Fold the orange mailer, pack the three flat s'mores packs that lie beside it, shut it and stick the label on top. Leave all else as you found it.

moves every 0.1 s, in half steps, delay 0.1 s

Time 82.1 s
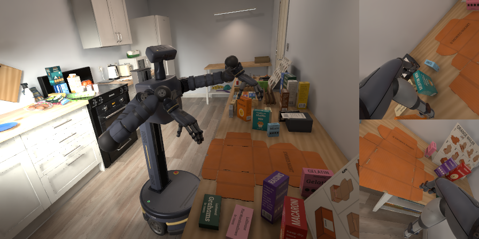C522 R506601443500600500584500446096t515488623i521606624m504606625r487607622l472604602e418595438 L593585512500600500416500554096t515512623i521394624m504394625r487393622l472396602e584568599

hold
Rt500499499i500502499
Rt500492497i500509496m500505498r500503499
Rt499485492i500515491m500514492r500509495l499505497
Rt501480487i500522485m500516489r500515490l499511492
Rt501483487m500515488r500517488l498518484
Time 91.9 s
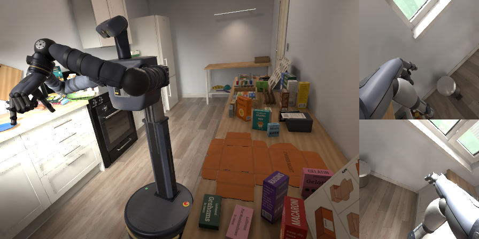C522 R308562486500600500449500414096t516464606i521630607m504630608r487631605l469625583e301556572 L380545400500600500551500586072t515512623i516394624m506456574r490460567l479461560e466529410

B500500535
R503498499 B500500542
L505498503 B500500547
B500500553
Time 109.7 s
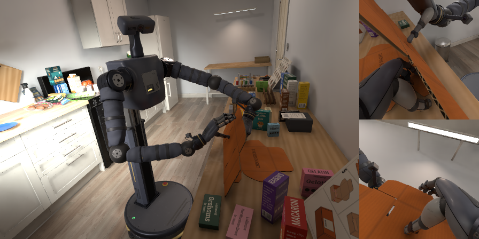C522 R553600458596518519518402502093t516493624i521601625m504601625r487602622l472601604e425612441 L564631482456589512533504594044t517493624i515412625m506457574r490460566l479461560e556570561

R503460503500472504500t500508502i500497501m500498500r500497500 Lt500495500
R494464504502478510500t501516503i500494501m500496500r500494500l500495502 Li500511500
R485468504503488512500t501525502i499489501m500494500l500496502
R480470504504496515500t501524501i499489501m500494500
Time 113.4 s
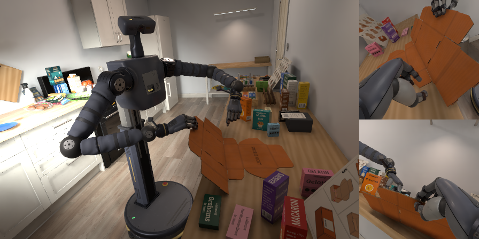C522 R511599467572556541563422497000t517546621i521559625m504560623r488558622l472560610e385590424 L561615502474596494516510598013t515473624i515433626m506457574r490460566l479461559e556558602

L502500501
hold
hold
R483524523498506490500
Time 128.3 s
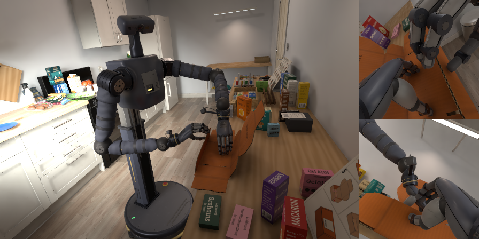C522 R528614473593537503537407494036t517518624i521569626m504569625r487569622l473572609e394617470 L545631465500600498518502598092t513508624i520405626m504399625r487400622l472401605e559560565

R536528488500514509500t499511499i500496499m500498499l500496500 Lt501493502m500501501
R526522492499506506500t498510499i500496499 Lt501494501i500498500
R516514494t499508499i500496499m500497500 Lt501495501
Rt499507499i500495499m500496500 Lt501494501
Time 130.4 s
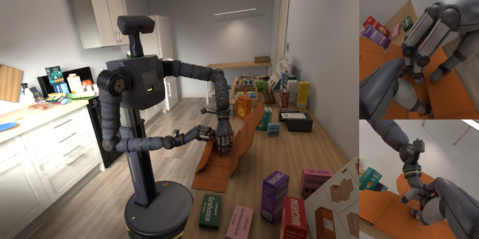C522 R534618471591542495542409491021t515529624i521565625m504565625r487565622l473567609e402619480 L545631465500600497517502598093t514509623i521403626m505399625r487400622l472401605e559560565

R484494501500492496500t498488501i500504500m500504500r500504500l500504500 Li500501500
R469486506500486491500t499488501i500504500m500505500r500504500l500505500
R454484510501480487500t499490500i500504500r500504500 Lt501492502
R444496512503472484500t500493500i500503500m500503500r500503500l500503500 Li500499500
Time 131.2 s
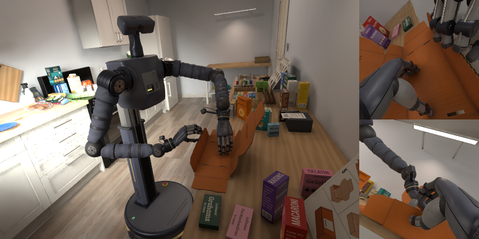C522 R517615476594527519528404499041t514515625i521572625m504571625r487572622l473574609e389613460 L545631465500600497518503598092t514509624i521403626m504400625r487400622l472401605e559560565

Rt501505500 Lt501491502
Lt501492502
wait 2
Lt501491502
R503504497
R506504496 Lt501490502
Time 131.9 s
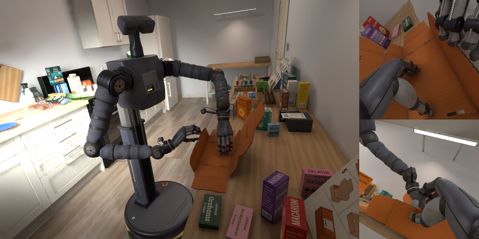C522 R516616476594526521527404500035t515522625i521572625m504571625r487572622l473574609e389612458 L545631465500600497518503598092t514509624i521404626m504400625r487400622l472401605e559560565

hold
hold
hold
R501504478509502515500
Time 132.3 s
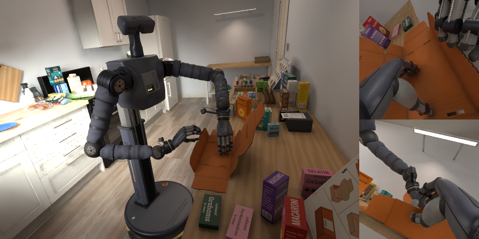C522 R516616476594526521527404500035t515522625i521572625m504571625r487572622l473574609e389612458 L545631465500600497518502598092t514509624i521404626m504399625r487400622l472401605e559560565

R499506460518502528500
R495506449521504532500
R496504446521508532500t500501500i500499500
R497504444521508532500
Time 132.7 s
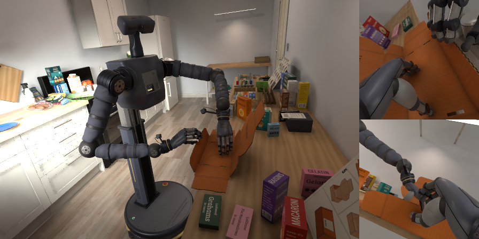C522 R515617468588541523544411488035t515522625i521572625m504572625r487572622l473574609e385609454 L545631465500600497518502598092t514509624i521404626m504399625r487400622l472401605e559560565

R495506443520510533500
R495510438515512533500
R494514431511512534500m500499500r500499500l500499500
R494518422504512535500
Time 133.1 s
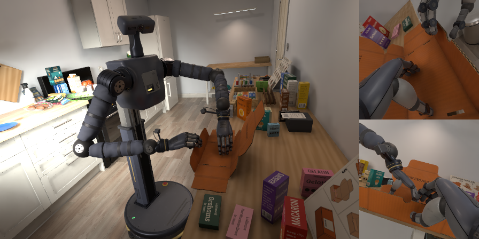C522 R513619456578558523563427473034t515522625i521571625m504572625r487572622l473574609e382605449 L545631465500600497518502598092t514509624i521404626m504399625r487400622l472401605e559560565

R494522418497514536500
R493526415494514537500
R491526414495516535500t500501500i500499500
R488524415495516535500
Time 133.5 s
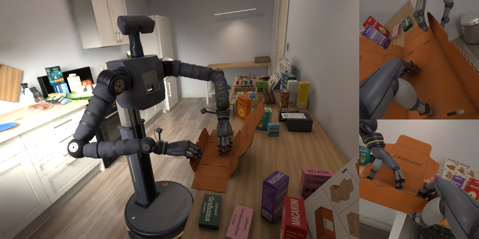C522 R510624440564575516575443468033t515522625i521571625m504571625r487571622l473573609e382600440 L545631465500600497518502598092t514509624i521404626m504399625r487400622l472401605e559560565

R493522424498514534500t500502499r500499500l500499500
R518506442499508526500i500499500m500498500
R548490463502500519500t500503500i500497500m500496500r500497500l500497500
R563484483503494521500t500505499m500499499
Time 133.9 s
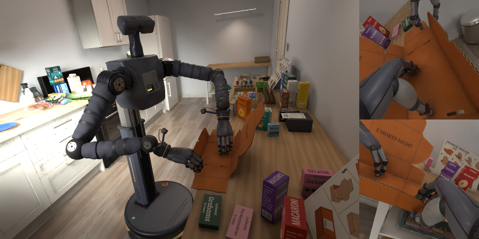C522 R510627424545589510584462462030t515524624i521569625m504570625r487570622l473572609e386596431 L545631465500600497518502598092t514509624i521404626m504399625r487400622l472401605e559560565

R567484498505492528500t501512497i500494498m500499499r500495500l500495500
R566486515506494531500t502521494i500491497m500497499
R562490528504494530500t503524492i500490497m500495499 Lt501491502
R552496541503492532500t502519494i500491498m500495499r500500499l500499500
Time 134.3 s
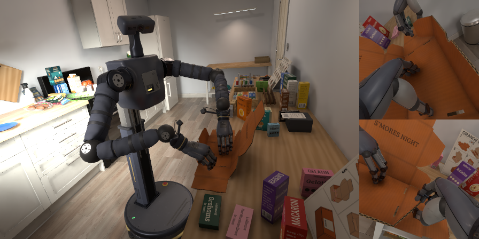C522 R521624424528595514591478464017t515533622i521563624m504568624r487566622l473568609e406596421 L545631465500600497518502598092t514509624i521404626m504399625r487400622l472401605e559560565

R543500550504492535500t501510497m500496499r500501500l500501500
R530506555503494537500t500501501i500497500m500497500 Lt501492502
R517512554501494536500t499480507i500508503m500502502
R504516548499496535500t499476507
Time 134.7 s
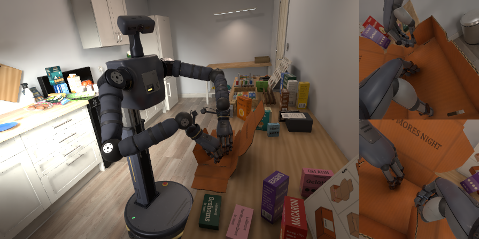C522 R529624435503598517595503469000t516547618i521557623m504562623r487566622l473568609e428597421 L545631465500600497518502598092t514509624i521404626m504400625r487400622l472401605e559560565

R496516542501496531500t499475506
R497512525502498521500t500483502i500502500 Lt501490502
hold
R505502489500500496500t501495500
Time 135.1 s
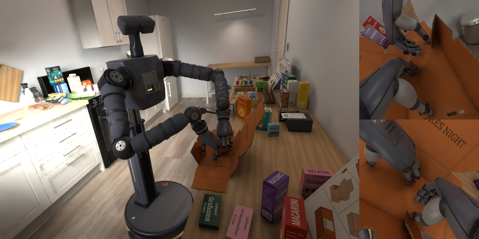C522 R527626444481597517593523472029t514521626i521565625m504565625r487566622l473568609e439597423 L545631465500600497518502598092t514509624i521404626m504400625r487400622l472401605e559560565

R508496477499502484500t501499500
R507492461499504473500t500502500
R504490449502504468500t500504500
R492492441501506465500t500506499
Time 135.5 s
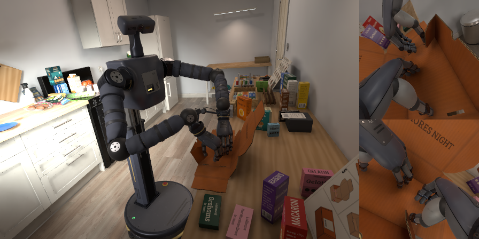C522 R529625440492598517595513470030t515519625i521565625m504565625r487566622l473568609e434597422 L545631465500600497518502598092t514509624i521404626m504399625r487400622l472401605e559560565

R483496442499506464500t500505499i500501500m500502500r500501500
R475502440495508467500t500505499 Lt501491502
R477506439494510475500t500502500i500502500m500502500l500501500
R505510436489516495500t500501500r500501500
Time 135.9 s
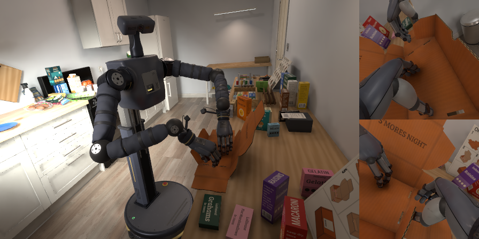C522 R525624426520597514593486465025t515526625i521566625m504566625r487567622l473568609e416597420 L545631465500600497518502598092t514509624i521404626m504399625r487400622l472401605e559560565

R540512432484522515500t500499500i500502500m500501500r500502500l500502500
R559514433484524526500m500501500r500501500
R565514435487524527500t500498500i500502500m500502500r500502500l500503500
R570516448498516528500l500502500
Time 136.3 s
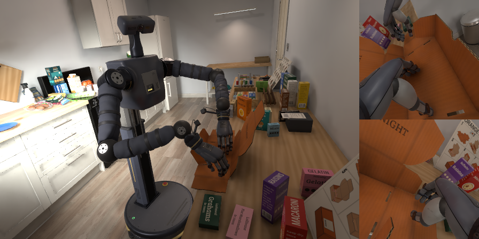C522 R532626412512599502588490453027t515526625i521568625m504568625r487568622l473570609e424597420 L545631465500600497518502598092t514509624i521404626m504399625r487400622l472401605e559560565

R572518467507506528500m500502500r500502500l500502500
R558516494516492523500i500501500
R536514517521480516500
R520512524519476511500
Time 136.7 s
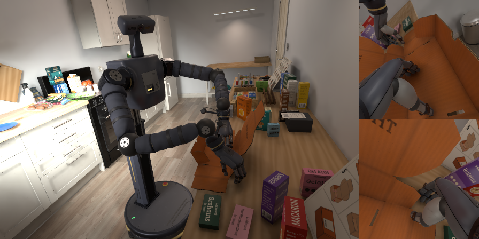C522 R544629408494599509588510453030t515525625i521569625m504570625r487570622l473572609e446593422 L545631465500600497518502598092t514509624i521404626m504399625r487400622l472401605e559560565

R509510524517478506500r500499500
R484498515519484502500
R462486507519490498500t500503500i500496500m500496500r500496500l500496500
R452478513510494493500t500506499i500498500m500498500
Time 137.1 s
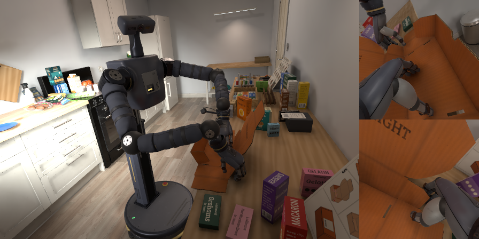C522 R543629413488597521593519468030t515525625i521570625m504570625r487569622l473572609e449591422 L545631465500600497518502598092t514509624i521404626m504399625r487400622l472401605e559560565

R457478531499498488500t500504500i499500500m500497500r500496500l500497500
R472482547494500484500t500505500i499500500m500495500r500495500l500495500
R486486555493502481500i500499500l500495500
R498494561490504478500t500500499i501498500m500499500
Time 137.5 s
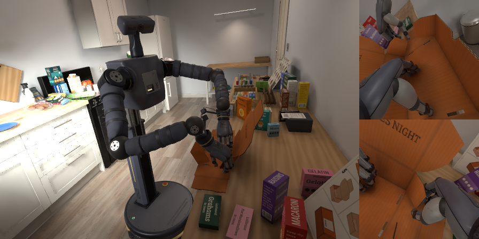C522 R534624420498598520595509469022t515530624i520570626m504565625r487564622l473567609e437595420 L545631465500600497518502598092t514509624i521404626m504400625r487400622l472401605e559560565

R510500564488508474500t501508498i501493499m500498499
R523508561486510474500t501517495i500488497m500496498
R530514554483510475500t502525491i500485495m500493497
R534518540483510475500t502520492i500489497m500494498
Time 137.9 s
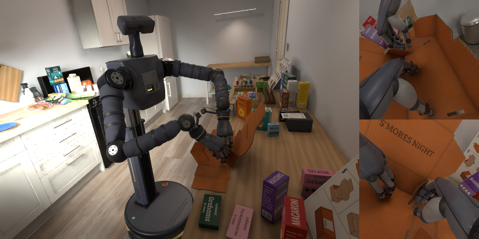C522 R537624433517598509592487463004t516542621i521560624m504561624r487562622l473564609e430602426 L545631465500600497518502598092t514509624i521404626m504400625r487400622l472401605e559560565

R532518526486510478500t501509496i500495499
R521512512492506488500t500499501i500498500m500500501
R506506501498502499500t499483506i500503502m500505503
R492498488505496509500
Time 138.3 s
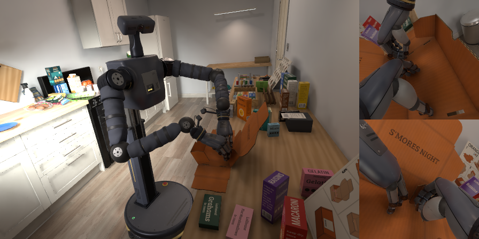C522 R542626438530595500587472460000t516548620i521558624m504557623r487562622l473564609e430608435 L545631465500600497518502598092t514509624i521404626m504399625r487400622l472401605e559560565

R482492476510492516500
R476490461516490523500i500502501m500501500
R475492449520488529500t500498500i500502501m500501500l500501500
R481496436519488531500i500502500
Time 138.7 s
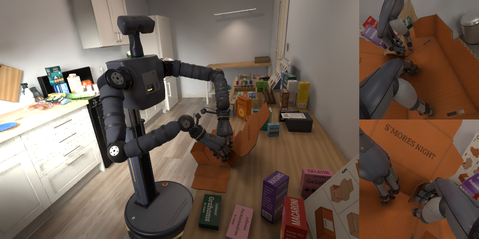C522 R537624433517598509592487464014t515533625i521561626m504561625r487562622l473564609e430604429 L545631465500600497518502598092t514509624i521404626m504399625r487400622l472401605e559560565

R490500431517490530500t500497500i500503500m500502500r500502500l500503500
R498504442512494521500i500502500m500502500
R502504461508496512500i500501500
R504506482
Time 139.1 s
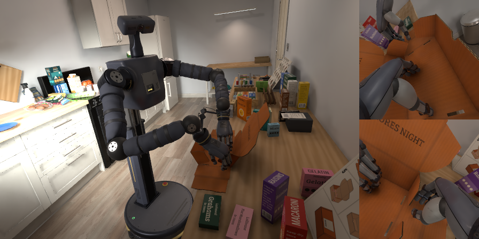C522 R534623422500598520595507469018t515530624i521564626m504563625r487564622l473566609e434596420 L545631465500600497518502598092t514509624i521404626m504400625r487400622l472401605e559560565

R503502493501500503500
R503504497
hold
R499504497499500497500i500501500m500501500r500501500
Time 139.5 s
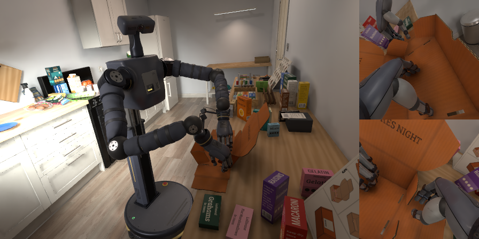C522 R534624420497598521595510470019t515530625i521564626m504564625r487564622l473567609e435595420 L545631465500600497518502598092t514509624i521404626m504400625r487400622l472401605e559560565

R474506495499498484500
R445508490500494471500t500499500i500501500m500501500l500501500
R432508495503490464500
R436506501506490463500t500498500i500501500m500501500r500501500
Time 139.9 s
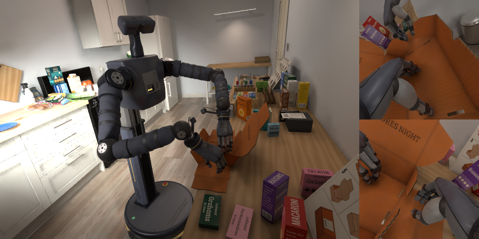C522 R526624419510597521596496473020t515529625i521564626m504565625r487565622l473567609e424596420 L545631465500600497518502598092t514509624i521404626m504400625r487400622l472401605e559560564

R443506505508490464500
R448506507507488466500i500501500m500501500r500501500l500501500
R451508506505488465500
R456510504501490463500t500499500i500501500m500501500r500501500l500501500
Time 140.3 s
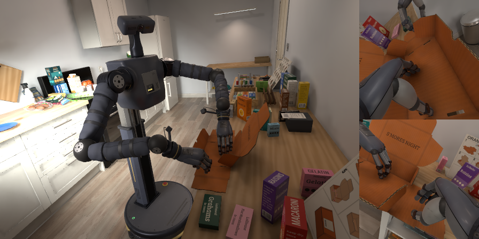C522 R514625421534590527594471480023t515528625i521565626m504566626r487566622l473568609e400595422 L545631465500600497518502598092t514509624i521404626m504400625r487400622l472401605e559560565

R463512499494492464500
R471516496490494465500i500501500l500501500
R478518496487496466500
R480520495485496465500t500499500i500501500m500501500r500501500
